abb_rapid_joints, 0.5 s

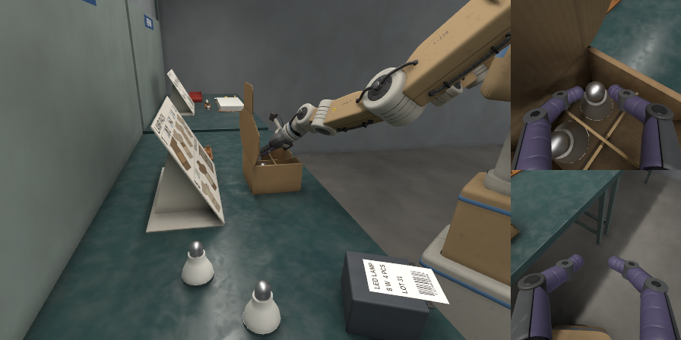R joints 47 19 -97 102 35 -80 151, 463 -94 176, 77 1 -64, 2 -100 0, 30, tips 0 -24 146, 0 23 147. L joints 36 10 -38 47 6 -33 131, 633 273 90, 76 10 -65, 12 -99 0, 29, tips 0 23 146, 0 -23 146. Torso joints 647. Base. Camera -32 917 422, 67 -63 -39, -68 -74 2
T_ROB_R: MoveAbsJ [47.2,19.3,-96.9,101.6,34.8,-80.4,151.2], vmax, fine, tool0;
T_ROB_R: g_MoveTo 29.5;
T_ROB_R: Set_thumb [0.0,-23.5,146.4];
T_ROB_R: Set_index [0.0,22.6,146.6];
T_ROB_L: MoveAbsJ [35.6,10.5,-38.1,47.4,6.1,-33.1,130.7], vmax, fine, tool0;
T_ROB_L: g_MoveTo 29.1;
T_ROB_L: Set_thumb [0.0,23.1,146.3];
T_ROB_L: Set_index [0.0,-22.6,146.4];
Set_torso [646.9];
Set_base [0.0,0.0,0.0];

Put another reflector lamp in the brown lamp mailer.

T_ROB_R: MoveAbsJ [47.1,19.3,-96.8,101.5,34.8,-80.3,151.2], vmax, fine, tool0;
T_ROB_R: g_MoveTo 29.3;
T_ROB_R: Set_index [0.0,22.7,146.6];
T_ROB_L: MoveAbsJ [18.7,24.2,-27.9,88.9,-3.7,-56.0,133.3], vmax, fine, tool0;
T_ROB_L: g_MoveTo 29.2;
T_ROB_L: Set_thumb [0.0,22.6,146.2];
T_ROB_L: Set_index [0.0,-22.1,146.1];
Set_base [-0.2,-0.1,0.0];
